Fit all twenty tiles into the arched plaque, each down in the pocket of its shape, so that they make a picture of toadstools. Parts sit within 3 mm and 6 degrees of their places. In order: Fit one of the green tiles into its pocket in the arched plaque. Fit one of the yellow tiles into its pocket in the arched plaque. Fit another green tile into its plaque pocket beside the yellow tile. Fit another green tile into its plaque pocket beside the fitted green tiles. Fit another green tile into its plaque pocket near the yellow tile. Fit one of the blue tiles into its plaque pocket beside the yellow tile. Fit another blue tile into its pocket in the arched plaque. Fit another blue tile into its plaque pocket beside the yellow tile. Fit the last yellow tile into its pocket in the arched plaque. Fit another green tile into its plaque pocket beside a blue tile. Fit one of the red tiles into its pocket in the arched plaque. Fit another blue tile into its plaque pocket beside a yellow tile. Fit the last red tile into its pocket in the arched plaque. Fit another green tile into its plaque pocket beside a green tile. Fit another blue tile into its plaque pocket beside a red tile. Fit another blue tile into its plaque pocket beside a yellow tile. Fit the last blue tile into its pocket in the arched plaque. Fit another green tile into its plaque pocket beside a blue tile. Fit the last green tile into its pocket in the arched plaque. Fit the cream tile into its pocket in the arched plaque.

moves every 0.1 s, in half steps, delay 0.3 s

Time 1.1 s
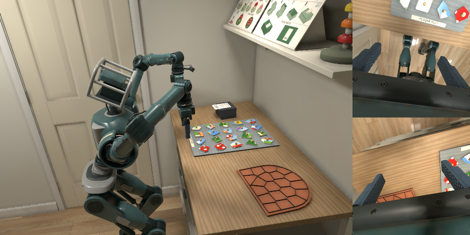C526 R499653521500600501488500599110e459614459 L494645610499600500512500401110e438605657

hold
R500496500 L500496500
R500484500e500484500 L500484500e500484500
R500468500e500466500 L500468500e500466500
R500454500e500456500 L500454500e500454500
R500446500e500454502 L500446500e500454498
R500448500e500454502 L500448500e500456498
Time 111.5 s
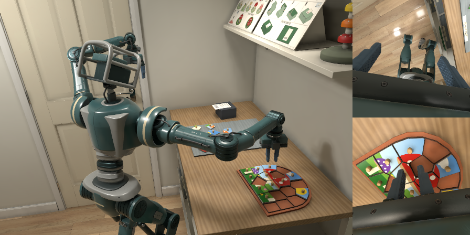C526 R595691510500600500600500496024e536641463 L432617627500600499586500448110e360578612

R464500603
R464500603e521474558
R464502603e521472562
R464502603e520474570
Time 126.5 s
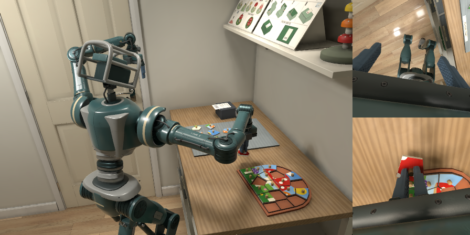C526 R571690527499600500595501532011e535642461 L432617627500600499586500448110e360578612

R587512432498470500500
R579516438500472498500
R566518448500474498500
R546516464500480498500
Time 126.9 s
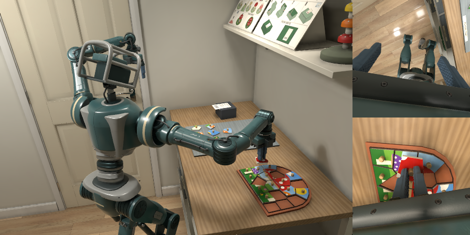C526 R589692511499600500586501551011e534643460 L432617627500600499586500448110e360578612

R528512479500486498500
R513508490
hold
hold
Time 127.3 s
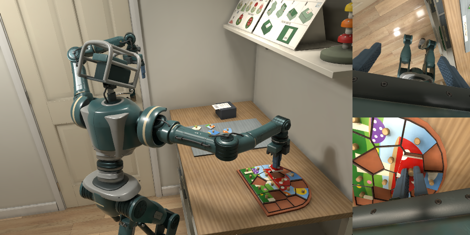C526 R601696502500600500577500564011e536641463 L432617627500600499586500448110e360578612

hold
R500518502
R500536504
R500538502
R498526500
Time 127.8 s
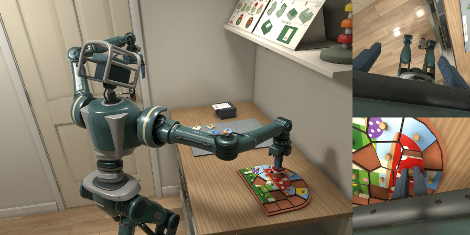C526 R602697501500600500575500566011e536641463 L432617627500600499586500448110e360578612

R498518500
R500516500
hold
hold
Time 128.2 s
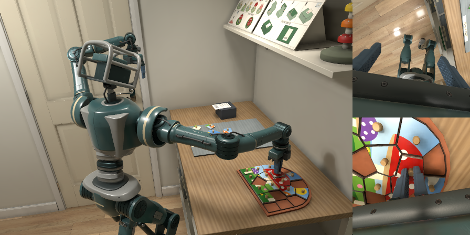C526 R602703501500600500575500566011e537640464 L432617627500600499586500448110e360578612

hold
R500504500500498500514
R500502500
hold
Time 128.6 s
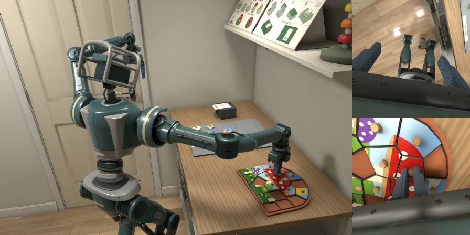C526 R602705501500600500576500566011e537640464 L432617627500600499586500448110e360578612

hold
hold
hold
hold
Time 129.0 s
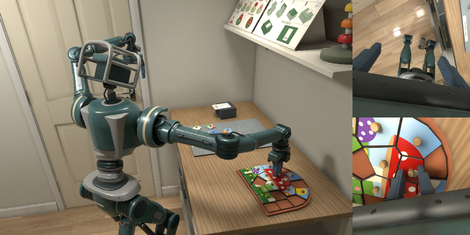C526 R602705501500600500575500566025e537640464 L432617627500600499586500448110e360578612

hold
R498488502500502500500
R497474506500506500500
R486458522500512500500
R475448541500520500500
R459452561500528500500
